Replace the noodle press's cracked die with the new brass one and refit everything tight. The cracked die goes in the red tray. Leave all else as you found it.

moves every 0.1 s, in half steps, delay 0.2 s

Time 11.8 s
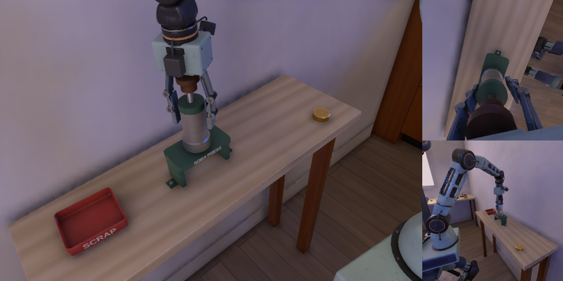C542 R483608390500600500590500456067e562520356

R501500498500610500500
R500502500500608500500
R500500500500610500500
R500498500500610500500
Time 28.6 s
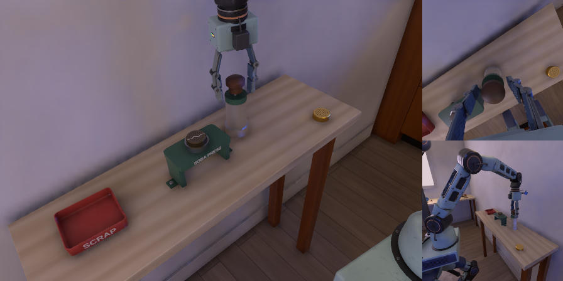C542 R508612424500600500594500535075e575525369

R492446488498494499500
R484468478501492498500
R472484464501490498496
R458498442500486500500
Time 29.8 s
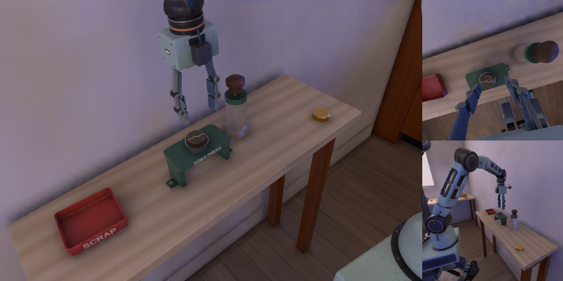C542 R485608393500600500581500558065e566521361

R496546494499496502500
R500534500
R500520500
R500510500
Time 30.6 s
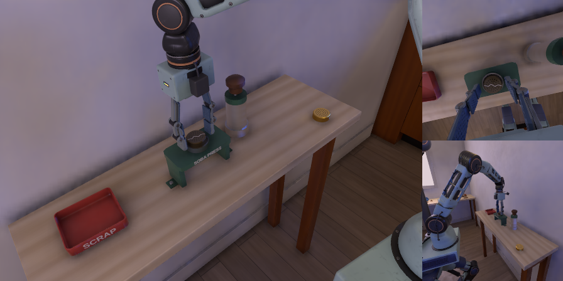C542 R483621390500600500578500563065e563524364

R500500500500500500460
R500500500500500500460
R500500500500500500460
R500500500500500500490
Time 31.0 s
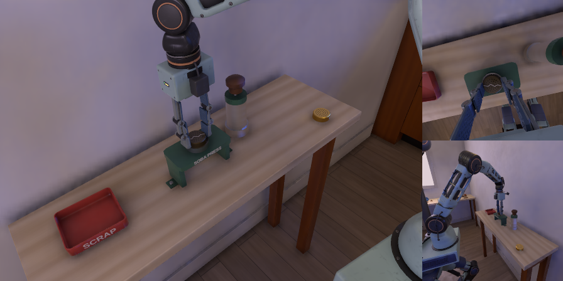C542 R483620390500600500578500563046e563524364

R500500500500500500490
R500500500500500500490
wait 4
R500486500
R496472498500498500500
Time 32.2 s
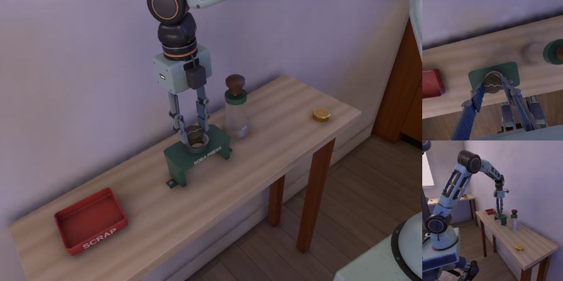C542 R481615389500600500577500564046e563523363

R423502451500486500500
R417508444502486501500
R416516444501484503500
R416520444499484502500
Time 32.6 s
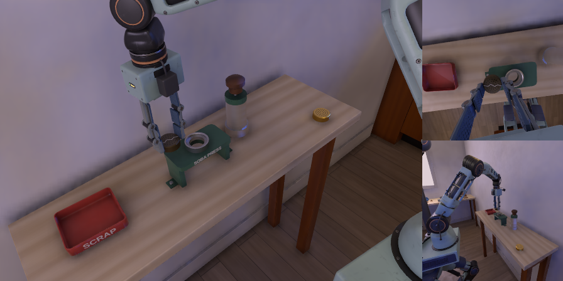C542 R467614380501600500570500571046e553527364

R418526447499484502500
R421532446499484502500
R418536447501484503500
R422536449502486501500
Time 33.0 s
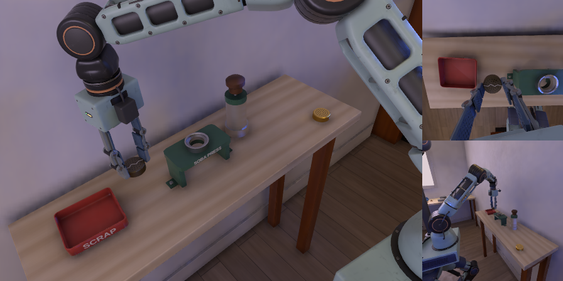C542 R449619367501600500561500579046e537536362

R426536450499486502500
R432534455499486502500
R449528467501488503500
R467518477501492503500
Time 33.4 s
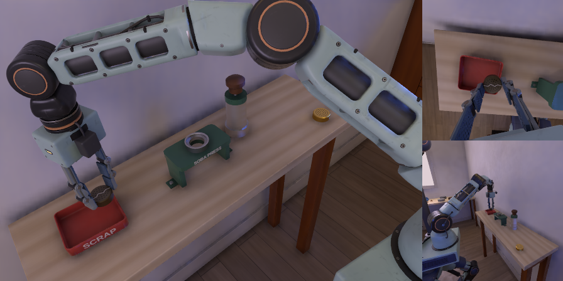C542 R432628356501600500552500586046e521549357

R485506489
R495500498
hold
hold
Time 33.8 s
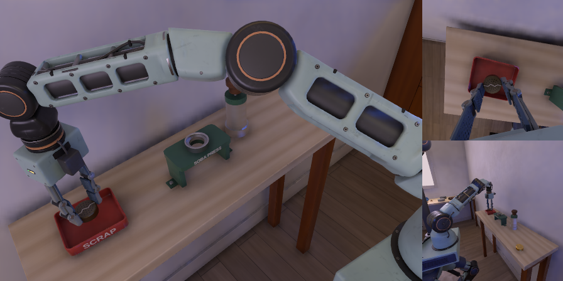C542 R426632352500600500547500588046e514557352

R500514500
R500530500
R500536500
R500530500
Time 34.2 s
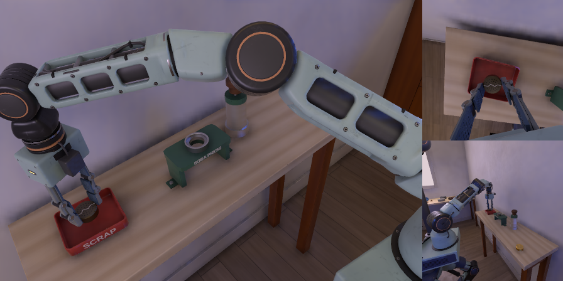C542 R426634352500600500547500588046e513557352

R502524501
R502518501
hold
hold
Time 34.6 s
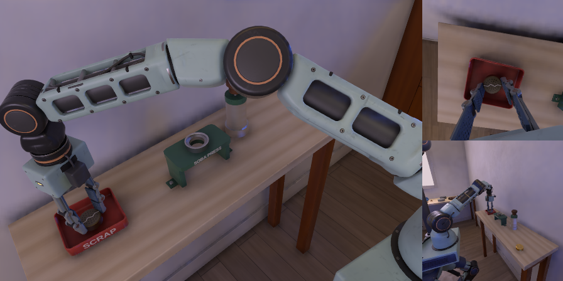C542 R426640352500600500548500588046e513559353

R498502499
R498504499
R500506500
hold
hold
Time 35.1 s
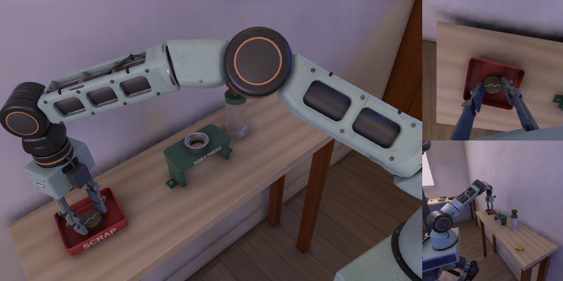C542 R426641352500600500548500588046e513559353

R500506500500500500512
hold
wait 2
R500490500
R500472500
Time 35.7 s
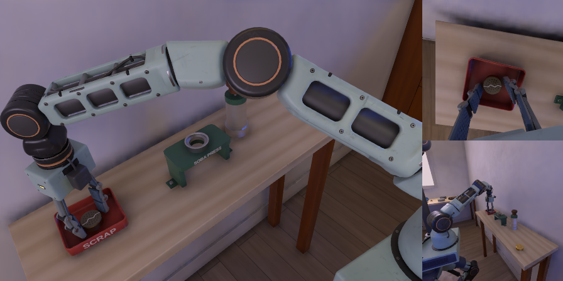C542 R426642352500600500548500588058e513560353

R504460502500502500500
R509460504501504498500
R527460514500508500500
R550460526500514500500e549450532
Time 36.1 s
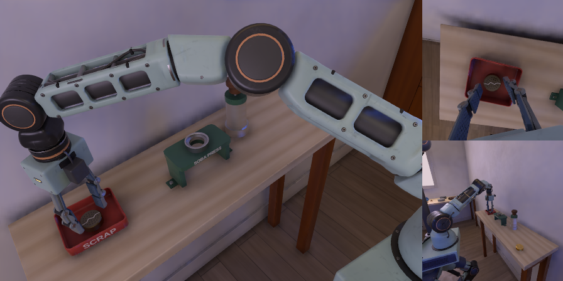C542 R426636352500600500548500588058e514558353

R572458540500518500503
R582464547498520499500
R588466549498522499500
R589470550499522497500
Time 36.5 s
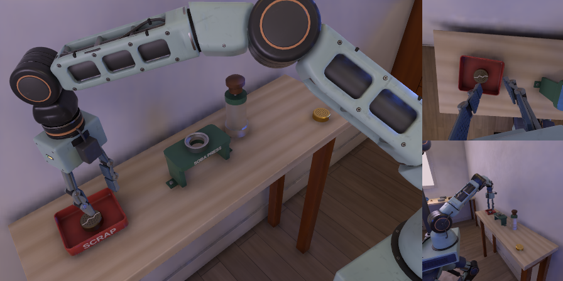C542 R436628358499600501556500583060e524547358

R591472551499522497500
R591474551499522497500
R591476551501522498503
R592480549501520498500
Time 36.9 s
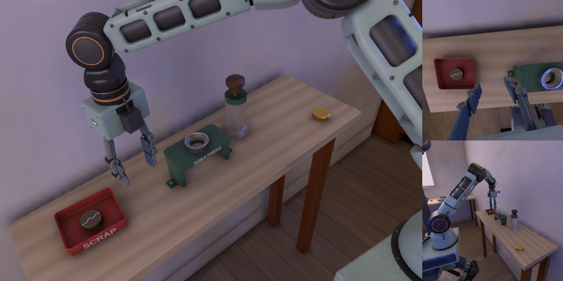C542 R456621369500600500569500572061e542533363

R592484549498520499500
R591486551498522499500
R594490554499522497500
R593492552501522498500
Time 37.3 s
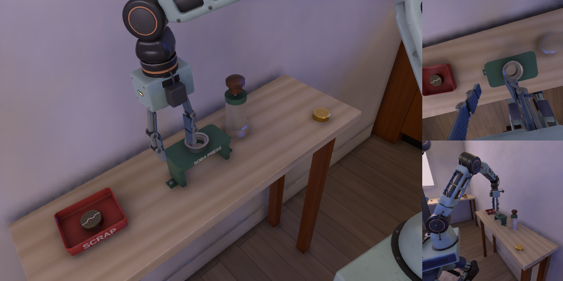C542 R476616380499600500580501560064e559523361

R593496552501520498500
R593498552501520498503
R593502552499522497500
R593504552499522497500
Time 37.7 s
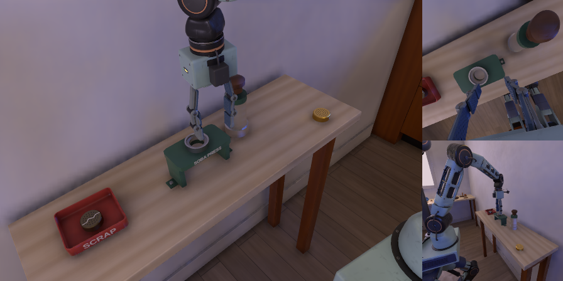C542 R497614391499600500589501546064e572517355

R593506552500522500500
R591510551500522500500
R593514552501522498500
R593518552501520498500
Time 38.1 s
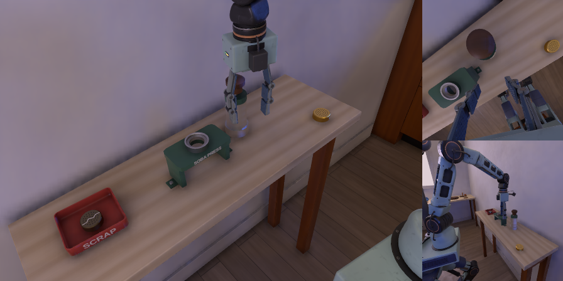C542 R517615403499600500595501530067e581514350

R591518551501520498503
R589520550501522498500
R589524550501522498500
R591528551500520500500
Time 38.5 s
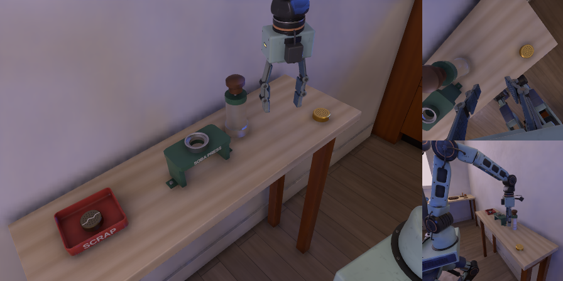C542 R538619414500600500599500515069e586513350

R588532549500520500500
R581536544501520498500
R561536535501516498500
R539534521501512498500
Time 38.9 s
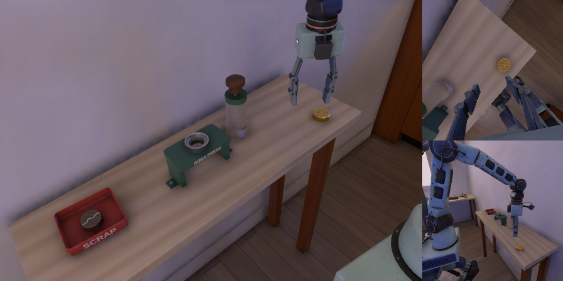C542 R558625425499600499600501498070e591515354

R518524510503508499500
R505510502
hold
hold
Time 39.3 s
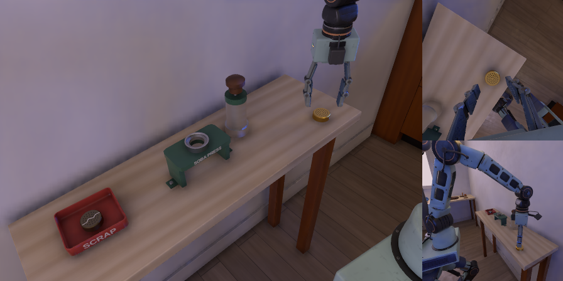C542 R567632431500600500599500488070e594518359

hold
R498514504
R499528506500500500494
R500534504
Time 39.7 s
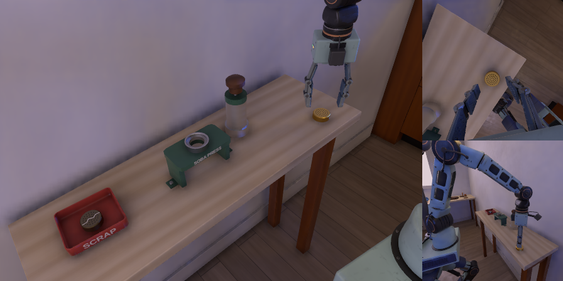C542 R567632431500600500599500488070e594518359

R501532503
R501526503
R500518500
R498508499
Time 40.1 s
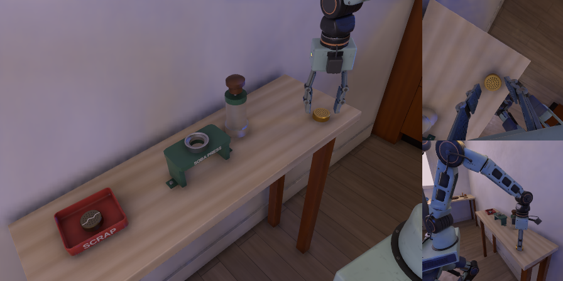C542 R567639432500600500599500488064e595520363

hold
hold
R501500498500500500460
R501500498500500500460
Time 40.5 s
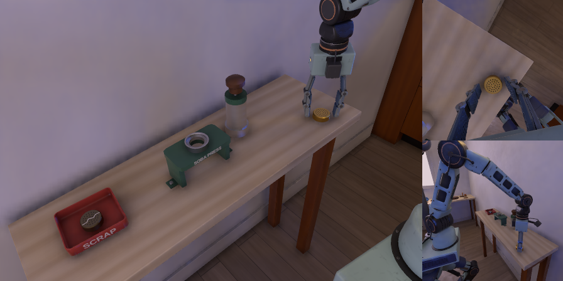C542 R567641432500600500599500488064e595521365

R500500500500500500460
R499500502500500500460
R500500500500500500460
R500500500500500500490
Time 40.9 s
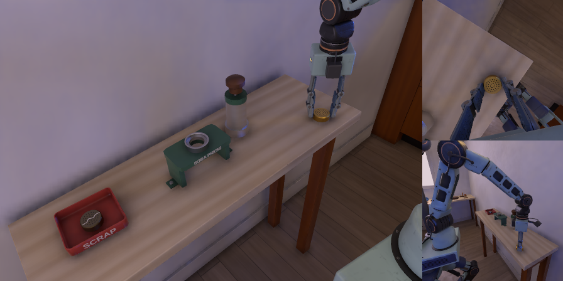C542 R567641431500600500599500488046e595521365

R500500500500500500490
R500500500500500500490
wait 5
R496486498500498500500
R489472495500494500500
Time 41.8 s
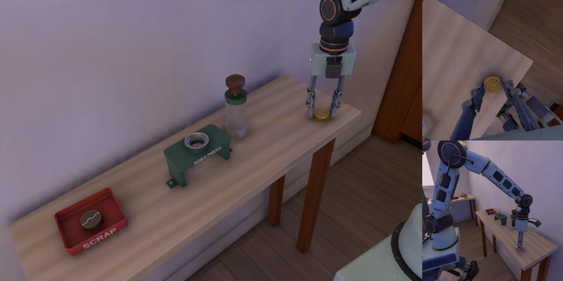C542 R567641432500600500599500488046e595521365

R468462484500488500500
R445460472500484500500
R421460461500478500500
R408464456498476499500
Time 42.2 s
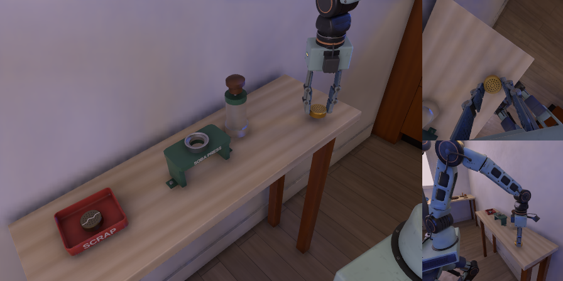C542 R562635429500600500600500495046e594519362

R403468453498474499500
R403470453499474502500
R403472451499474502500
R405472452500476500500
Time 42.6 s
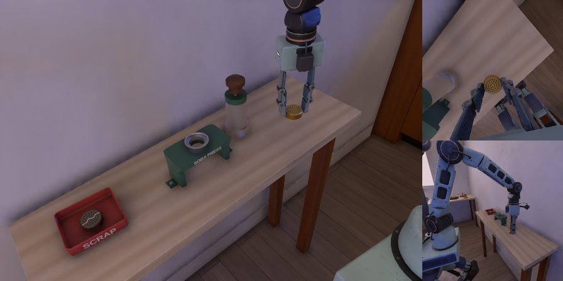C542 R542628419501600500599499514046e588516357

R403472453500476500500e478504506
R401470452499474502500e476506509
R403472453499474502500
R403472453499474502500
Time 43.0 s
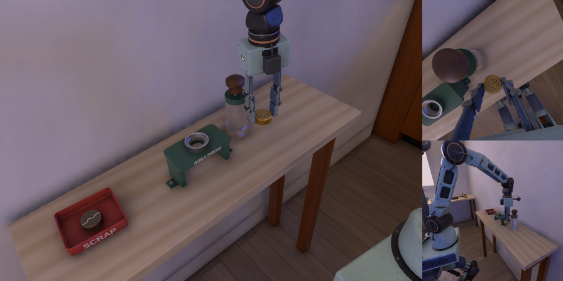C542 R521621408501600500595499532046e582516355

R403474453499474502500
R403476453499476502500
R409482454500478500500
R421492461500480500500
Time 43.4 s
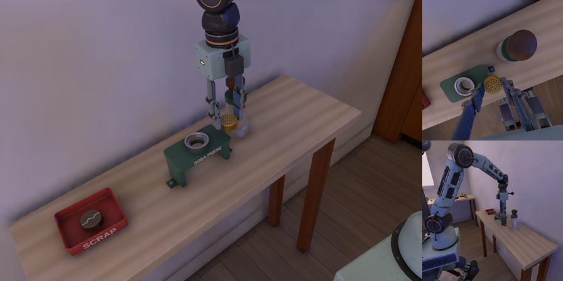C542 R499616398500600500586500550046e574518358

R444504473499484502500
R469512486499490502500
R489510495
R498504499
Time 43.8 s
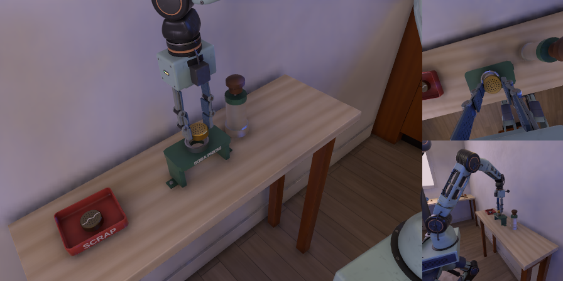C542 R484615390501600500579500562046e564522363

hold
hold
hold
R499506502
R498516504
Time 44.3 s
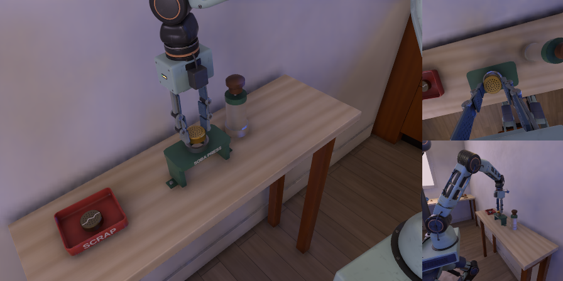C542 R483616390500600500578500562046e563523363

R501520503
R500516500
R500508500
hold
